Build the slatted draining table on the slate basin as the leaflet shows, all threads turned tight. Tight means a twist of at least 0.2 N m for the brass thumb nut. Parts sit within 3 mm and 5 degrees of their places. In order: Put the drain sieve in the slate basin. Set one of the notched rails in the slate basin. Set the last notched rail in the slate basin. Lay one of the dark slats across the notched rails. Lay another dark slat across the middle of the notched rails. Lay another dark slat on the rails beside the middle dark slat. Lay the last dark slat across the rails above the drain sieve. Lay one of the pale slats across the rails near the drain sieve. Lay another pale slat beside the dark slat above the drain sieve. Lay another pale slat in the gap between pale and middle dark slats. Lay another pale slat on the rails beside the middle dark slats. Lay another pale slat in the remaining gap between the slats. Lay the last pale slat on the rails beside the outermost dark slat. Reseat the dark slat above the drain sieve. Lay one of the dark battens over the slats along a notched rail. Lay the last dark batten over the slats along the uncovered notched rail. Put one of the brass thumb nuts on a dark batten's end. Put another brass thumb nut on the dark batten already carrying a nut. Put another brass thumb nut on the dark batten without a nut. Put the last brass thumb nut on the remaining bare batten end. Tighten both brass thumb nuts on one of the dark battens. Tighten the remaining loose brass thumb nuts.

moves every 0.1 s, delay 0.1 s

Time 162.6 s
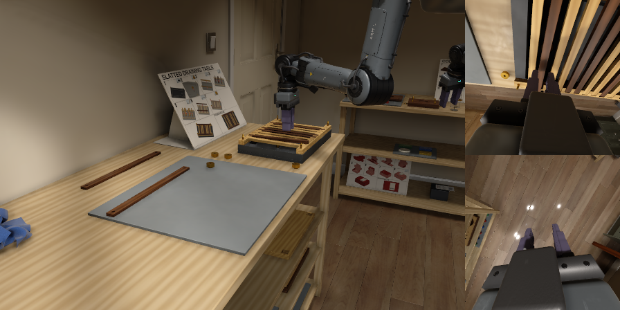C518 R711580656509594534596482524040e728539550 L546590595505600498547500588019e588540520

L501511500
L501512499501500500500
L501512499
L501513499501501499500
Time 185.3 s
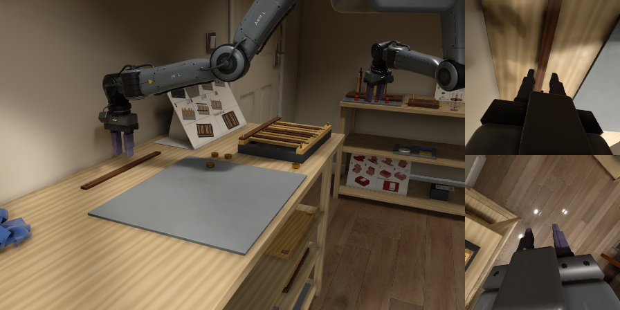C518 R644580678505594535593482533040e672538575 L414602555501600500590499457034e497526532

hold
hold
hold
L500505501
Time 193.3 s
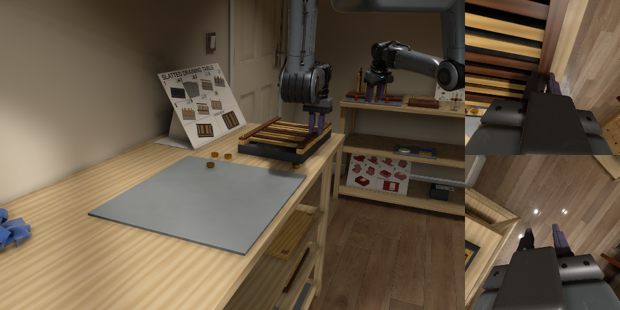C518 R644580679505594535593482533040e672538575 L574599611500600500589500455021e543540526

hold
hold
L500501500500500500519
hold
hold
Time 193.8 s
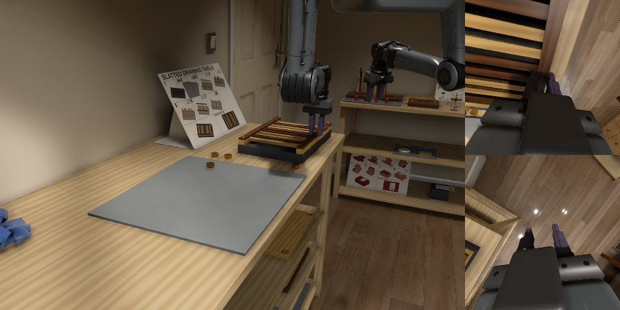C518 R644580679505594535593482533040e672538575 L574600611500600500589500455021e543540526

hold
hold
hold
L500498500
L500494500
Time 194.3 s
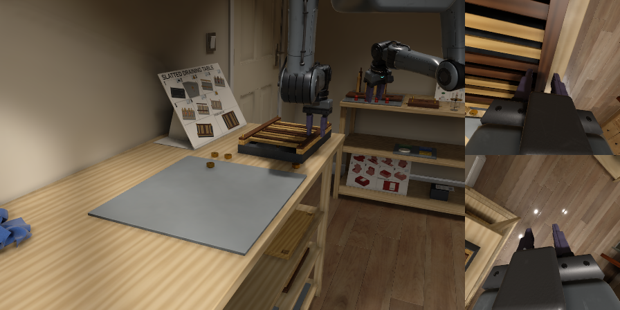C518 R644580679505594535593482533040e672538575 L574600611500600500589500455040e544540526

L497489499
L490484497500498500500
L480482495500496500500
L466487492499495500500
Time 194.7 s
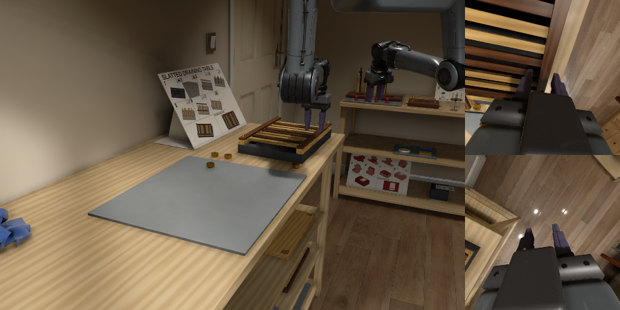C518 R645580679505594535593482533040e672538575 L571594610500600500590500457040e543540525

L455494490500493500500
L450498488500492500500
L449500488500492501500
L449500488500492501500
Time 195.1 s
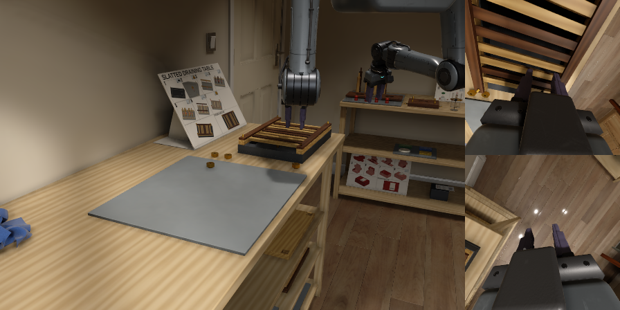C518 R644580678505594535593482533040e672538575 L551591605501600500594499466040e543540516

L449500488500492500500
L449500488500492500500
L450500489500492501500
L449500489499491501500
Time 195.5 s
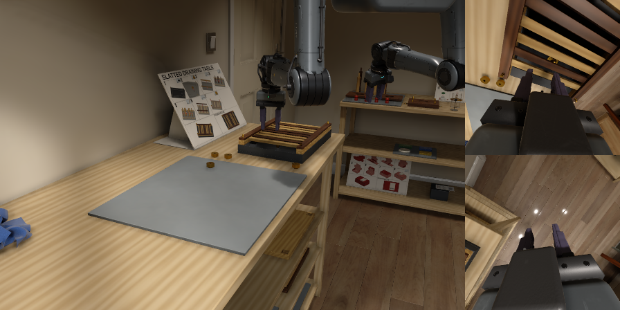C518 R645580678505594535593482533040e672538575 L528591600501600500598499478040e547539511

L449500489499491501500
L449500489500492500500
L449500488500492500500
L449500489500492501500
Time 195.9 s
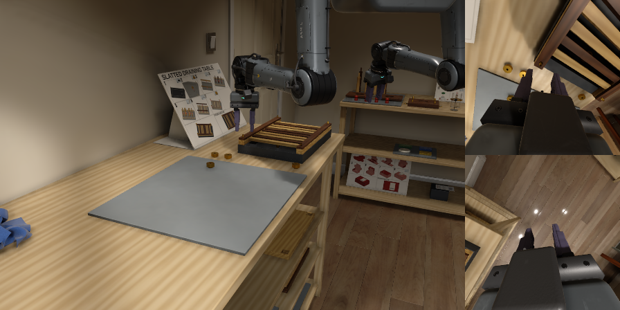C518 R644580678505594535593482533040e672538575 L506591594501600500600499491040e551539515

L449500489500492501500
L449500489500492501500
L449500489500492501500
L448499489500492501500
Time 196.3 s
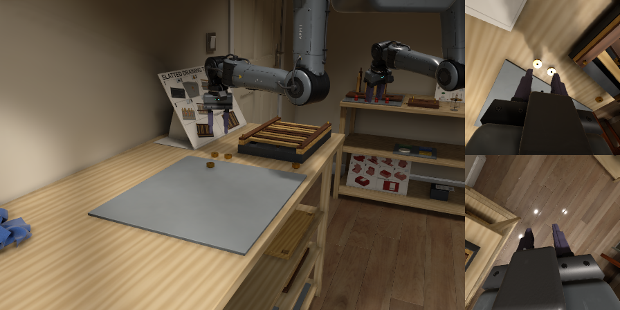C518 R645580679505594535593482533040e672538575 L484592588501600500600499504040e548540523

L448499489500492501500
L449499489500493500500
L453500489500495500500
L460500491500497501500
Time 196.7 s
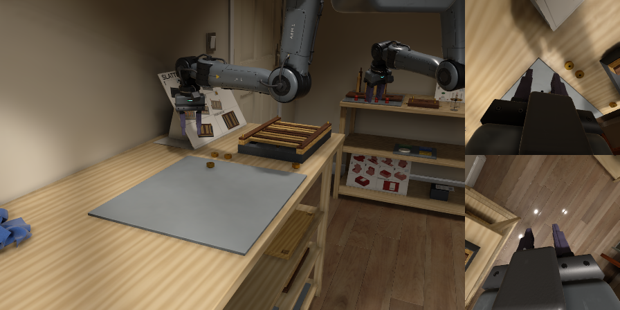C518 R644580679505594535593482533040e672538575 L461591583501600500599499515040e538540532

L468500492
L479500495
L488500497
hold
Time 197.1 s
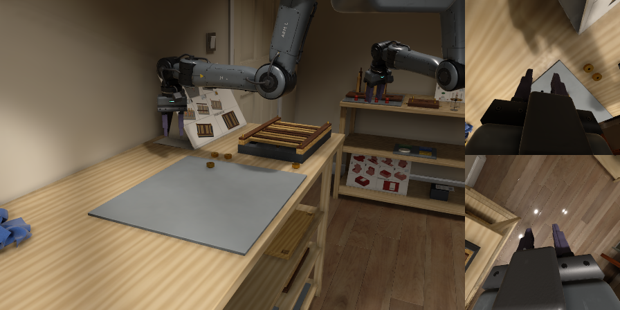C518 R644580678505594535593482533040e672538575 L449591580500600500599500517040e529539536

L499500500
hold
hold
B500499501
B502494505
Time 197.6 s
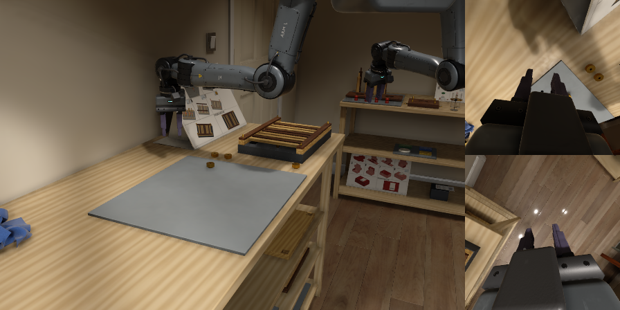C518 R644580679505594535593482533040e672538575 L448591579500600500599500517040e528538536

B506485512
B511475520
B515467527
B518459534
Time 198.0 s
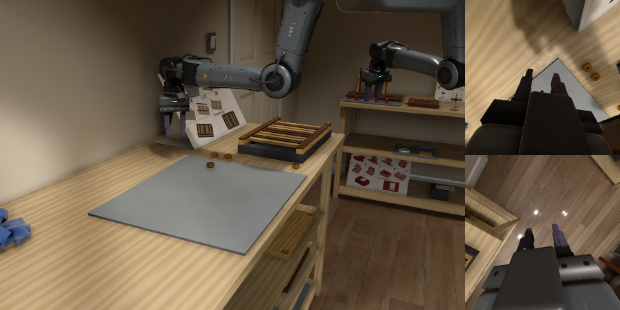C518 R644580686504594535591482537040e676538582 L452591578500600500598500521040e532538538

B521453539
B524447544
B526443547
B527441549
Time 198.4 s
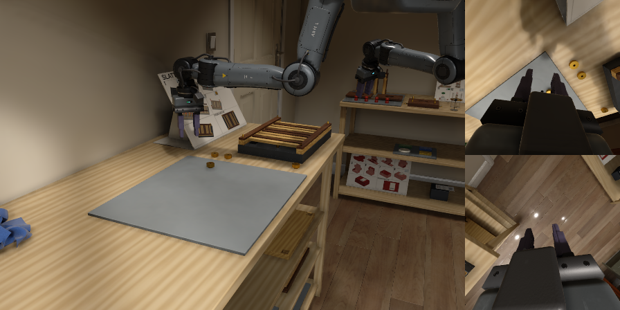C518 R641580709499594535586482548040e685538608 L464591578500600500594500533040e548538547

L500500500 B527440550
B527441550
B527442549
B525445546
